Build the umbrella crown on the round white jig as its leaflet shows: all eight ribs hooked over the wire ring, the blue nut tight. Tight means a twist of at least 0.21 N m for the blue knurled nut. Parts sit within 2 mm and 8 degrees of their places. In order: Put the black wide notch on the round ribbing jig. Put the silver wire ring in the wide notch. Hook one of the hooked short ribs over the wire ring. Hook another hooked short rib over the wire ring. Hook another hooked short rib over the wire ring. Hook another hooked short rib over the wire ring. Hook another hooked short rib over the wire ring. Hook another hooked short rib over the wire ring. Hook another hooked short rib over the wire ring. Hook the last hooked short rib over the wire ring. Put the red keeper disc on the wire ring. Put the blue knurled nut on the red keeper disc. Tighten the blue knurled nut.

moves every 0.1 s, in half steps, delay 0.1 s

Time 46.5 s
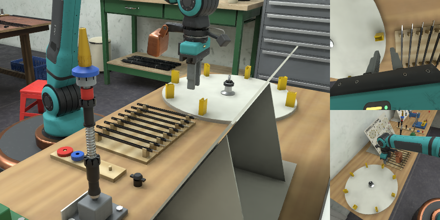C522 R517575478500600501456501410027

R469562461
R487552485499504502497
R496526498
R499510502498500499497
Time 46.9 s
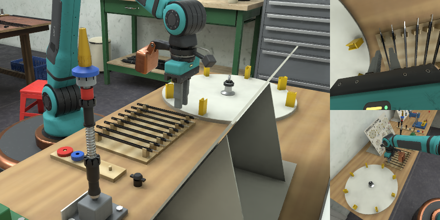C522 R510585469500600501449500414021

hold
R499498502
hold
hold
hold
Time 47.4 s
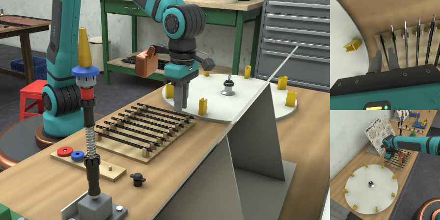C522 R510587469500600500449500414018

R499498502
R501498503
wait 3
R499512502
R499526502
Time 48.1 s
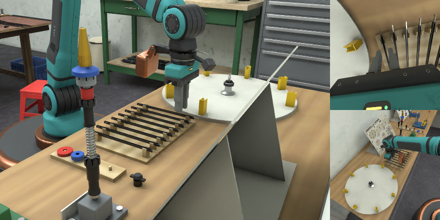C522 R510587469500600500449500414018

R499530502
R497522501500500500494
R497510501
R497504501500500500496
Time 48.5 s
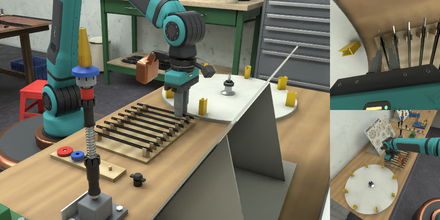C522 R510592469500600500449500414013

hold
R499498502500500500497
hold
R499494502
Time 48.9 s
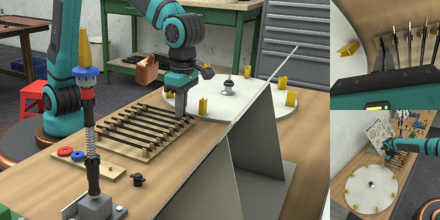C522 R510593469500600500449500414004

R500474500
R501450503500498500497
R510418511500492500500
R523400522500478500500
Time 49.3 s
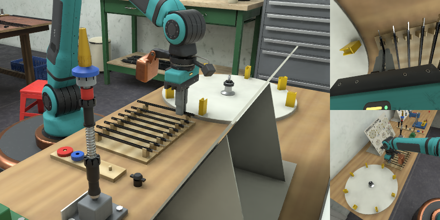C522 R510589469500600500450500414004

R546416539500444500504
R563448554500410500500
R574480563500386500500
R575494566500380500500
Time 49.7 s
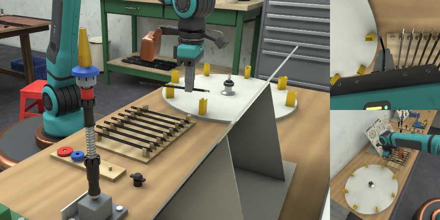C522 R517574475500600500478500402004

R572496567501378498500
R572498567501378498500
R573498565501378498500
R573498565500378500500
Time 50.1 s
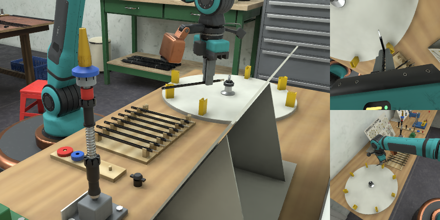C522 R531574487499600500553500415004

R573498565501378498500
R573500565501380498500
R571506564501388498500
R571512562501400498500
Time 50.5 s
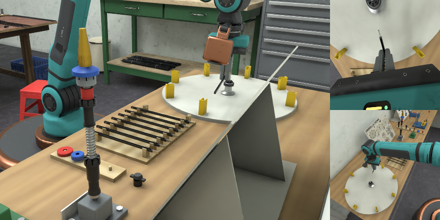C522 R545574499499600500597501477004

R552520549501432498500
R532524530501466498500
R511520514
R503508504
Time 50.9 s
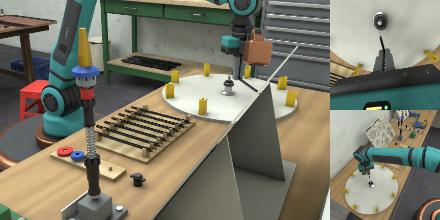C522 R556578508499600500597501525004

hold
hold
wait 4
R496496500
hold
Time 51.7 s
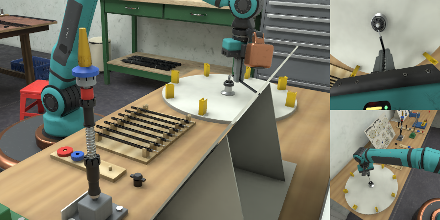C522 R557579509500600500597500525004

hold
R498498499
hold
hold
R498512499500498500500
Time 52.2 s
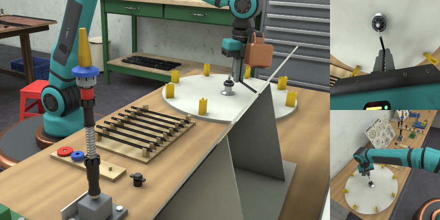C522 R556579509500600500597500525004

R498526499
R498532499
R498524499
R497516501
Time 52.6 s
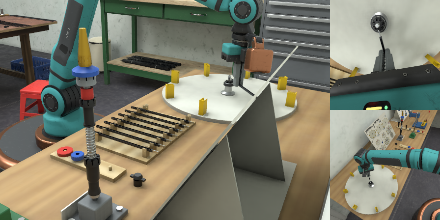C522 R556583508499600500597501526004

R497512501
hold
hold
hold
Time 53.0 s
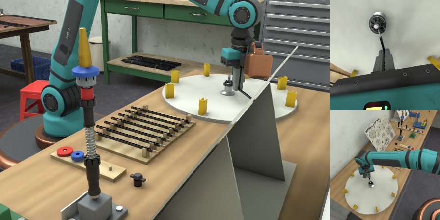C522 R556586508500600500597500526004

R497498501500500500514
hold
hold
R498498499
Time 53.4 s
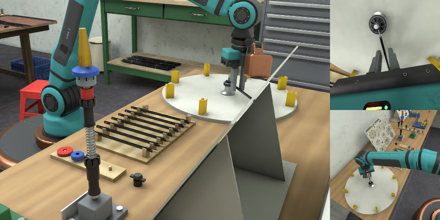C522 R556586509500600500597500526018

R498486499
R498468499
R484446488501496498500
R459432465500488500500
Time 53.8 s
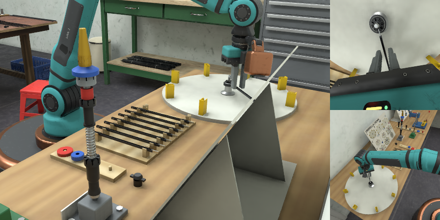C522 R556583508500600500597500526018

R429438438498476499500
R410460418500464500500
R396482407500454500500
R392494401500450500500
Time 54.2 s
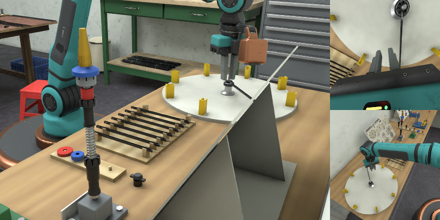C522 R544574497500600500591500541018

R389498402500450500500
R391498403500450500500
R391502403498450499500
R393510404497448501500
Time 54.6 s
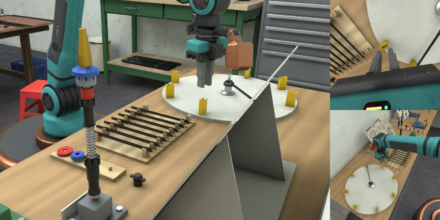C522 R524574479500600501573499568018

R404526413497456501500
R424548431499466502500
R451560457500480500500
R476556480
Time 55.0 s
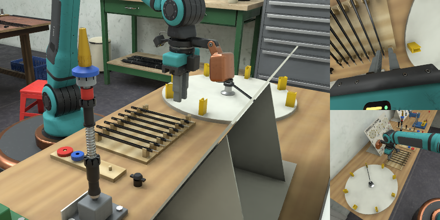C522 R508580464500600500553500585018

R491538496
hold
R499504502
hold
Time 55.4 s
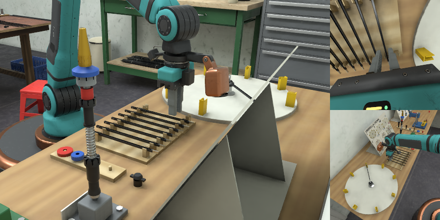C522 R506587462500600500551500586018

hold
hold
hold
R501498503
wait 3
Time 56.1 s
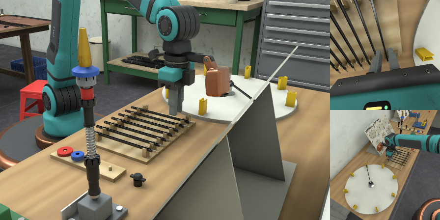C522 R507587463500600500551500586018

R499512502
R499524502
R499530502
R498522499500498500494
R498510499
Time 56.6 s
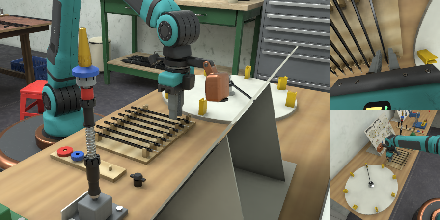C522 R507591463500600500551500586018

R500502500500500500496
R499498502
R499498502500500500497
hold
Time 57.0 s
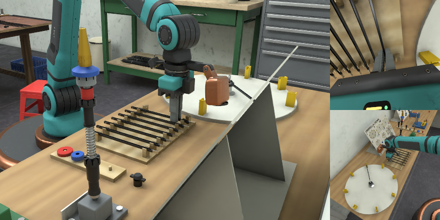C522 R507592462500600500551500586006

R499494502
R499476502
R500450504
R506416516498502499504
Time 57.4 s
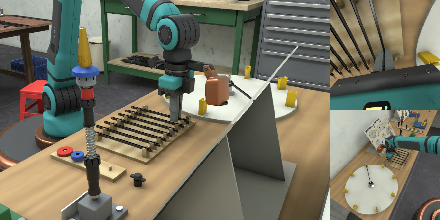C522 R507592463500600500550500586004

R517398534500506500500
R538416571500516500500
R558450607500528500500
R570480630500538500500
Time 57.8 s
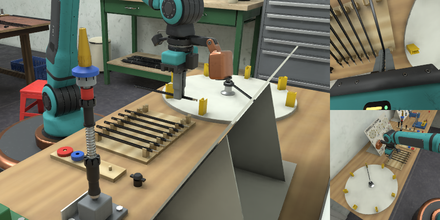C522 R509576468500600500554500584004

R573492638500544500500
R573498638502544501500
R573500638503544499500
R573498638503544499500
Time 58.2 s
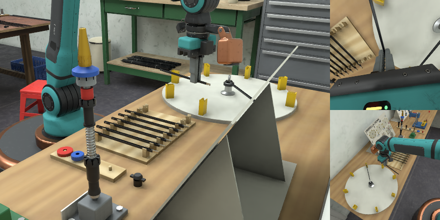C522 R523574492500600499574501568004

R571498637501546498500
R573498638500546500500
R572502635500544500500
R567506626503536499500
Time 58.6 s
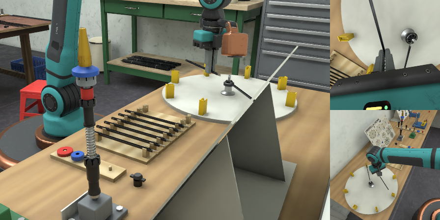C522 R536574517500600499590501544004

R557514610503528499500
R539522578503516499500
R523528546
R509520519
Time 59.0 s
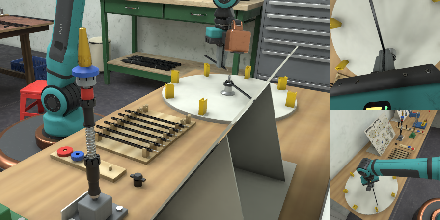C522 R547576537499600499597501526004

hold
hold
hold
R498498499
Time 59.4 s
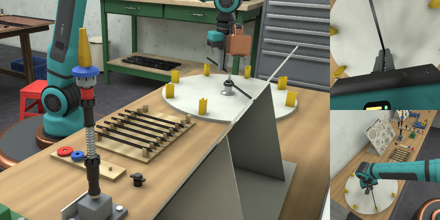C522 R549579540500600500597500525004

hold
hold
hold
R496498498
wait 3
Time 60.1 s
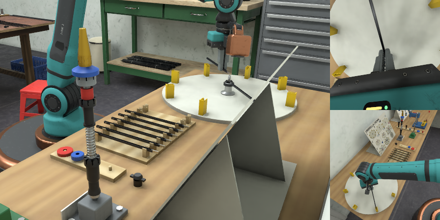C522 R548579539500600500597500526004

R496512500
R496526498500502500500
R498530499
R498524499
